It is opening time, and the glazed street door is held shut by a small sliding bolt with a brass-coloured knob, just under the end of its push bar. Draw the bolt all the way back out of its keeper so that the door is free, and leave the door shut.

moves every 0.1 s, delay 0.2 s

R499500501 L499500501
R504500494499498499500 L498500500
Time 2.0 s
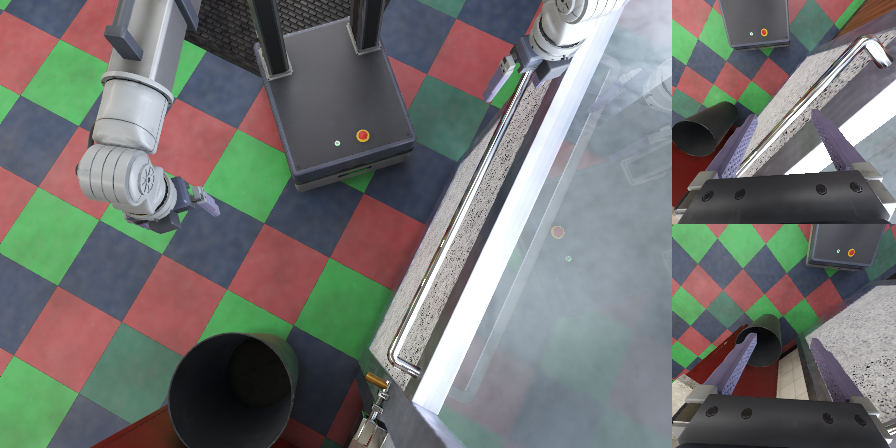C579 R442681283500600500595500530080e445618308 L578681340500600500595500530080e570618364

R511500486497496497492 L496500501
R522499473493492495500 L494500503
R530498463491489493488 L490500504
R536497456489487491500 L486500504
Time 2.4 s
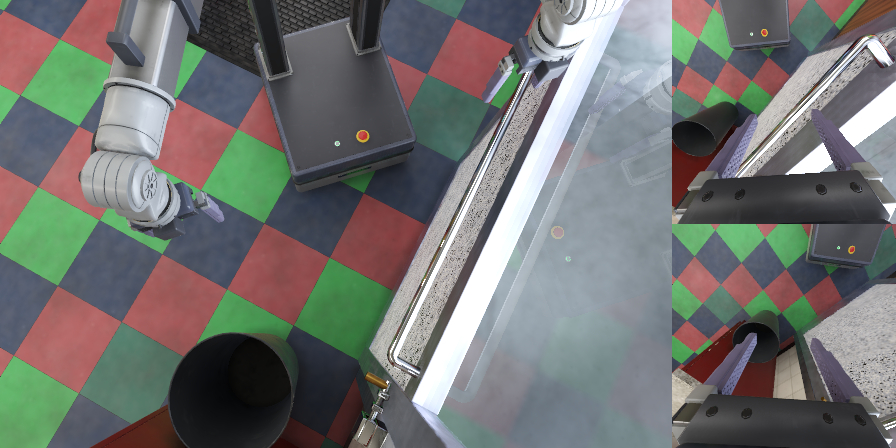C579 R445680279502600498594499534080e446618306 L577681340500600500595500530080e570618364

R538495454489487490487 L483500504
R540493455489487490500 L480500504
R540492457489487491495 L479500504
R541490458488486491500 L477500504
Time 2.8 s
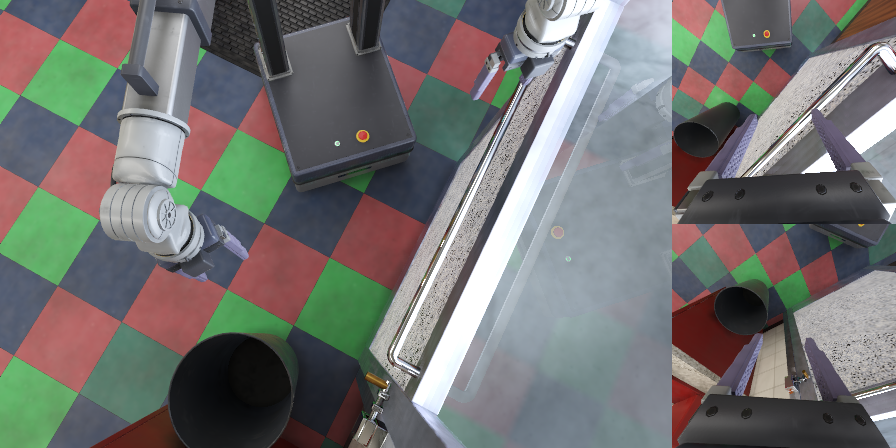C579 R459679261516598485586494550063e451618297 L571681341500600500595500530080e566618365

R541489461488486490495 L478500504
R541487463489486490500 L477500504
R541486464489487490495 L477500504
R541485465489487491500 L478500505
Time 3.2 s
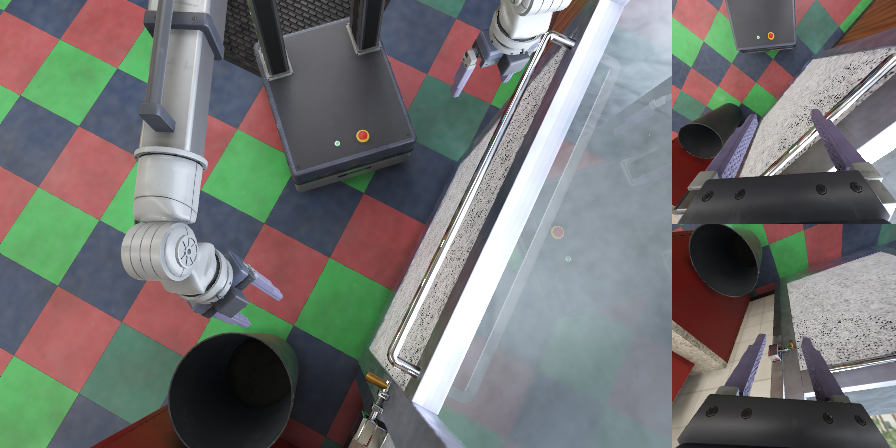C579 R476675245532592475574492567053e456618287 L563681342500600500595500530080e559618367

R541483467489487491495 L480500505
R542482469488486491500 L483500504
R541481471488486490497 L485500503
R535483476490488491500 L488500502
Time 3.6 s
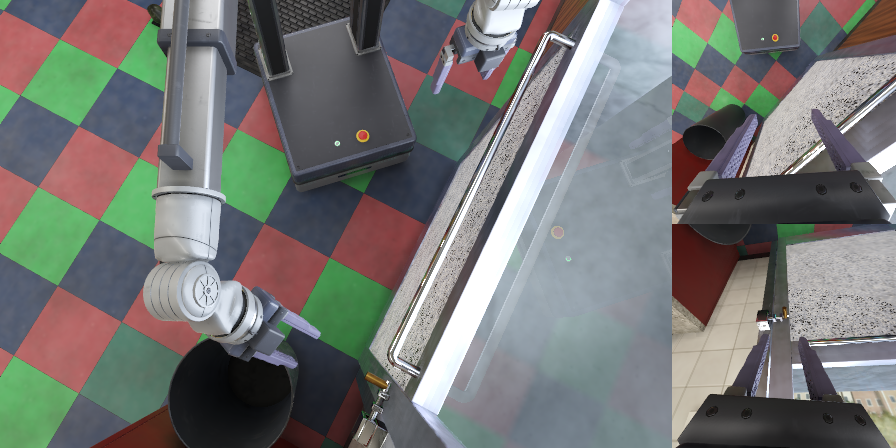C579 R491671232546584470562494578043e462618276 L555681344500600500595500530080e552618369

R527486482493491493500 L491500502
R516491490495495496500 L495500502
R507495496
hold
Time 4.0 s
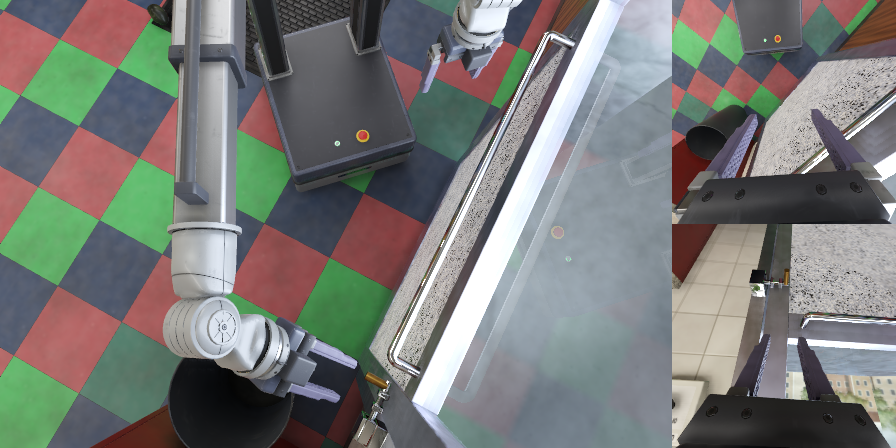C579 R506664222561573469546499589040e467618267 L550681344500600500595500530080e549618369

hold
R499499502
hold
hold
L499500502
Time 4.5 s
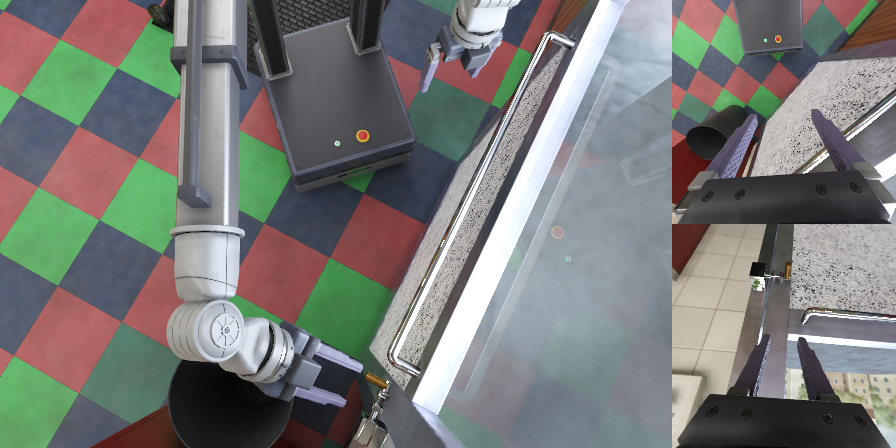C579 R507663221562572468546500589040e467618266 L550681344500600500595500530080e548618369

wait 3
R499500501
R499502501 L499502501
R499506501e500507499 L499507501e500507500
R500512501e499513499 L499513501e500513500
R500517501e500518499 L500518501e500518500
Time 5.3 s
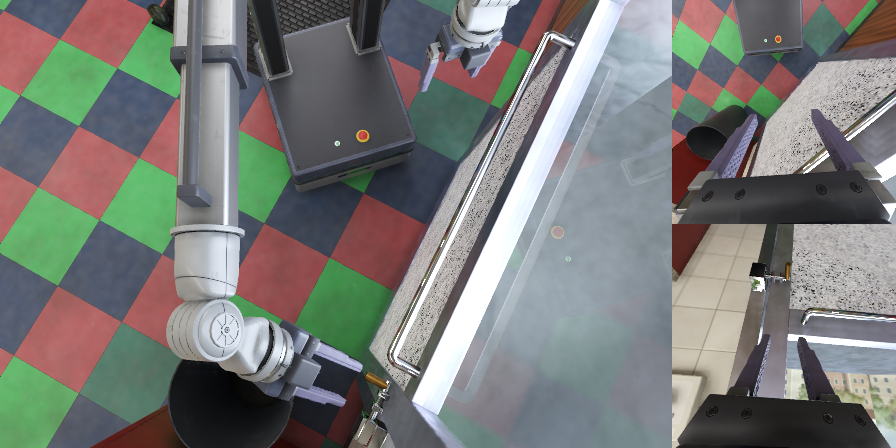C579 R507663221562572468546500589040e467618266 L550681345500600500595500530080e548618370

R500522501e500521499 L500523501e500521500
R499526501e501524498 L500527501e500524500
R499530501e502524497 L499531501e500524500
R499529501e502524497 L499531501e500524500
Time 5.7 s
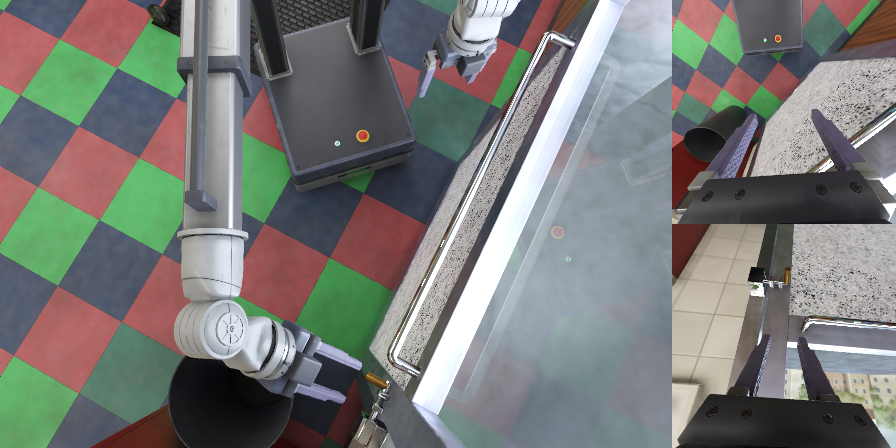C579 R507668221562572468546500589040e467625266 L550686345500600500595500530080e548625370

R500528501e501524498 L499531501e500524500
R499527501e500524499 L499530501e500524500
R499528501e500524498 L499531501e500524500
R499528501e500524499 L500531501e500524500
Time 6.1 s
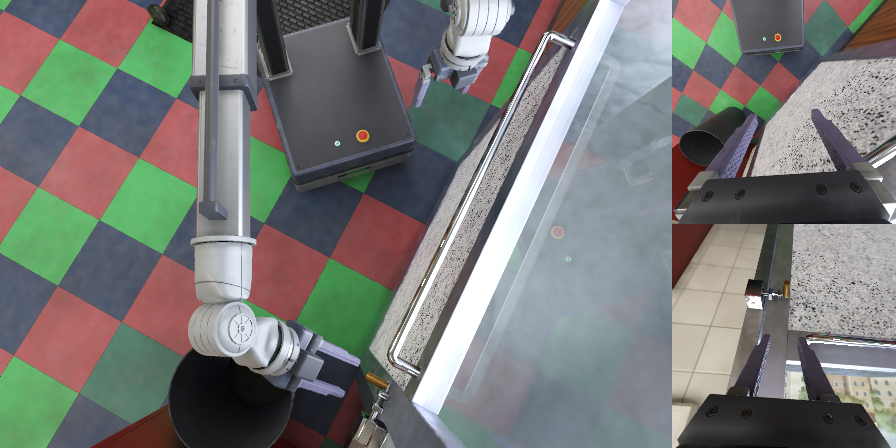C579 R507681221561573469546500589040e468635266 L550697345500600500595500530080e548635370

R500527501e500524499 L500531501e500524500
R500527501e500524499 L500531501e500524500
R499527501e500524499 L499531501e500524500
R499526501e500524499 L499530500e500524500
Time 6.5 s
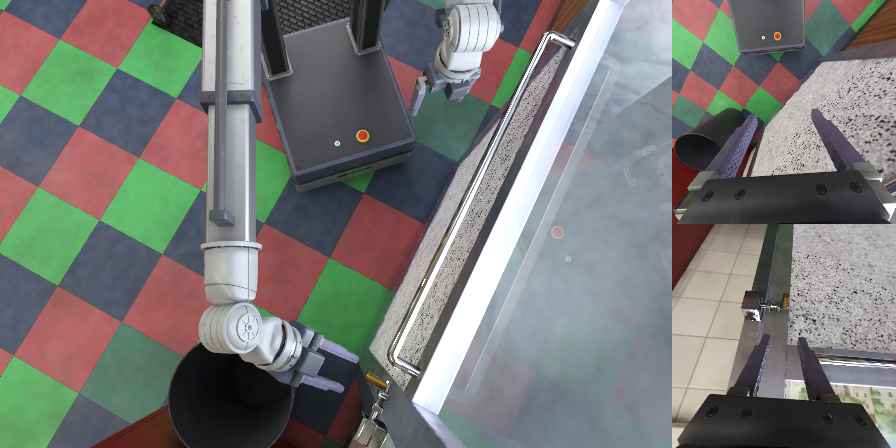C579 R507691221560573469546500589040e468645266 L550707345500600500595500530080e548645370

R499526501e499524499 L499530500e500524500
R500528501e500524499 L499531501e500524500
R499527501e500524498 L500531501e500524501
R500527501e500524499 L500531501e500524500
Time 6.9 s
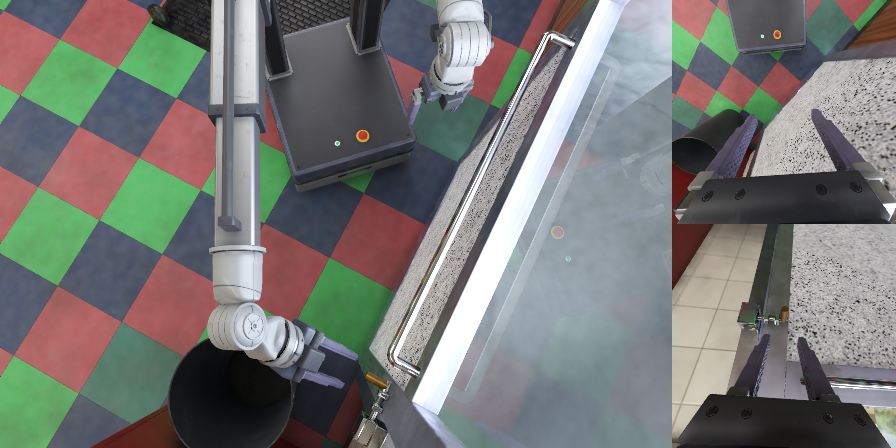C579 R507699221561573469546500589040e468655266 L550716345500600500595500530080e548655370

R499527501e500524499 L500531501e500524500
R500527500e500524498 L499531501e500524500
R499527501e500524499 L499530501e500524500
R499526501e500524499 L499530501e500524500
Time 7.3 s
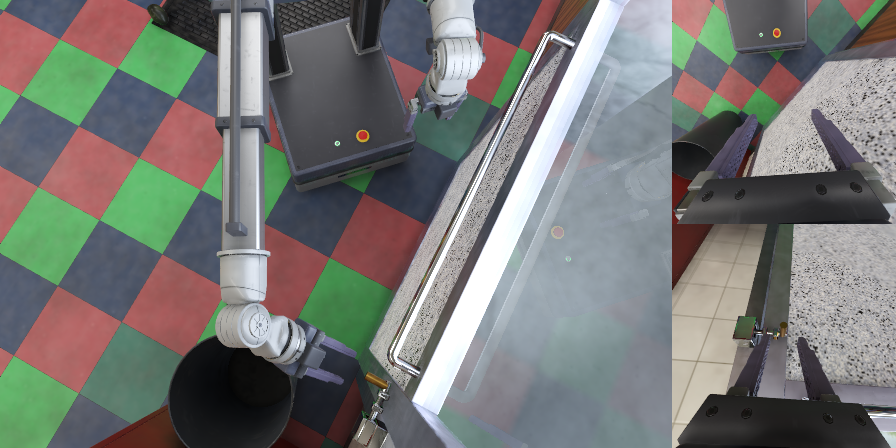C579 R507711221560573469546500589040e468665266 L550727345500600500595500530080e548665370

R499525501e499524500 L500529501e500524500
R500522500e498524500 L500526501e500524500
R500518501e498521500 L500521500e500521500
R500512501e498514500 L499514501e500514500
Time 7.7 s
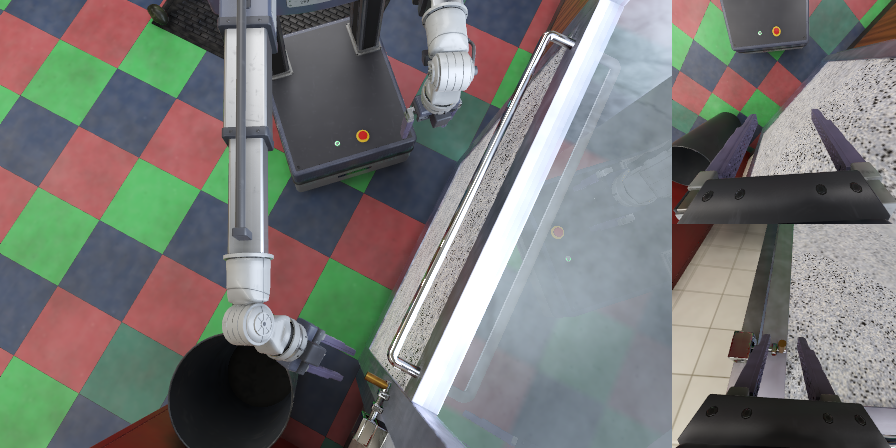C579 R507720221561573469546500589040e468675266 L550737345500600500595500530080e548675370

R499506501e499507500 L499506501e500507500
L499502501
hold
hold
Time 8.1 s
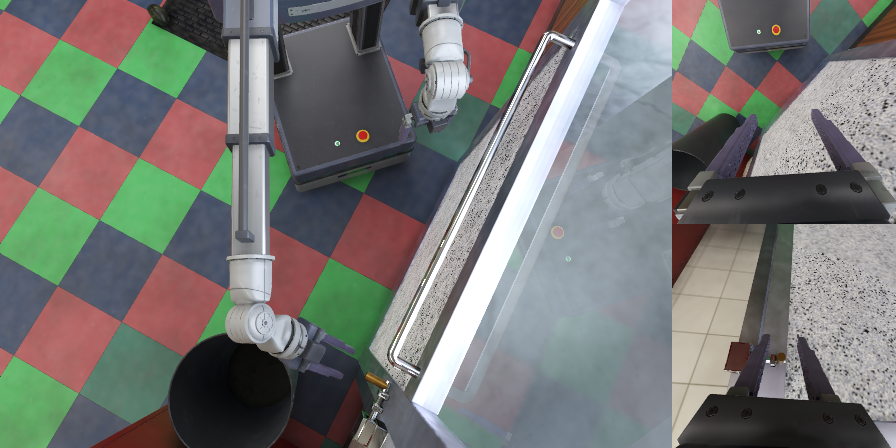C579 R507726221562572468546500589040e467681266 L550743345500600500595500530080e548681370

R501499500
R510498496500499499500
R519497491499499498500
R527497487
R528498487
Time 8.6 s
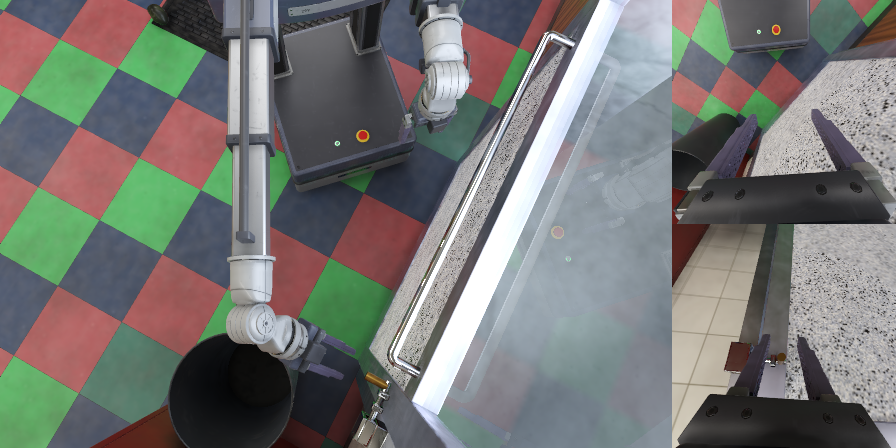C579 R507726221562572468546500589040e468681266 L550743345500600500595500530080e548681370

R524499489
R516499492
R508499497
hold
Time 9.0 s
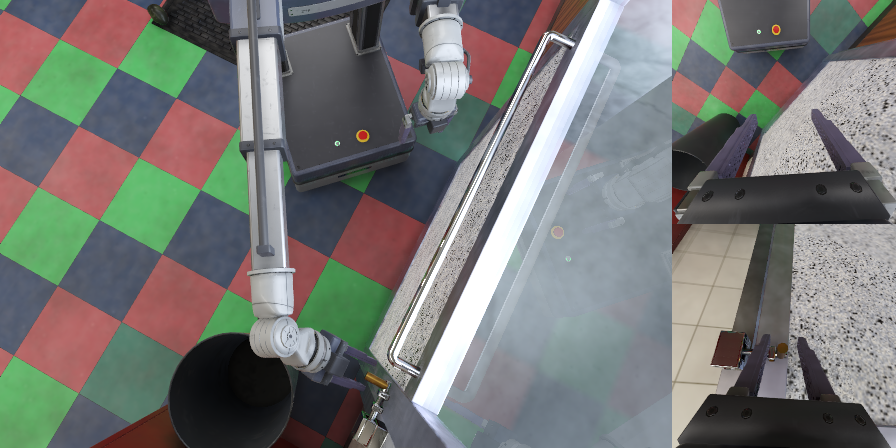C579 R519725215563571468545500589040e477681260 L550743345500600500595500530080e548681370

R500499501
R500499501500500499460
hold
R499500501500500500500
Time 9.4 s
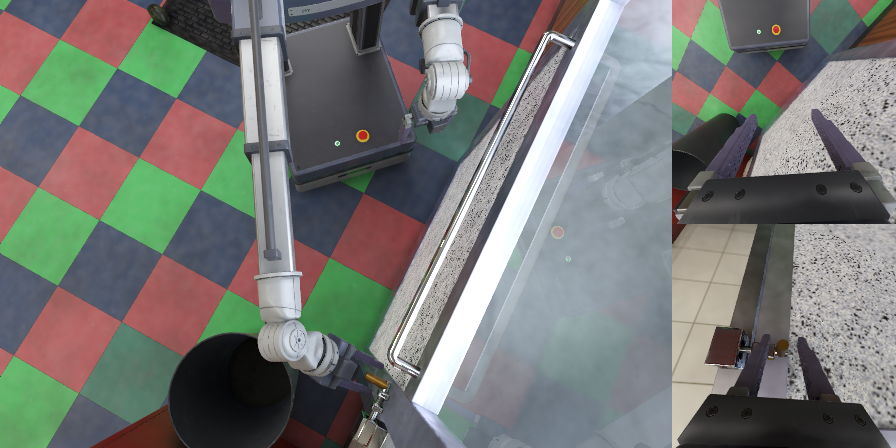C579 R521725214563571468545500589040e479681259 L550743345500600500595500530080e548681370

hold
hold
hold
hold
